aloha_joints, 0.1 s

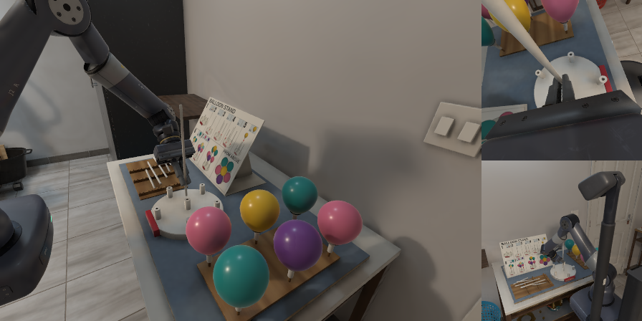R joints -22 50 85 -46 70 134, 513 24 973, 4 -71 -70, -100 -7 1, 6. Torso joints 578. Base. Camera 321 -549 1340, 50 74 -45, 84 -54 5
[-0.389, 0.877, 1.478, -0.795, 1.226, 2.339, 0.05, 0.578, 0.000, 0.000, 0.000]

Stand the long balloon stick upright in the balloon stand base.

[-0.384, 0.887, 1.480, -0.800, 1.212, 2.348, 0.00, 0.578, 0.000, 0.000, 0.001]
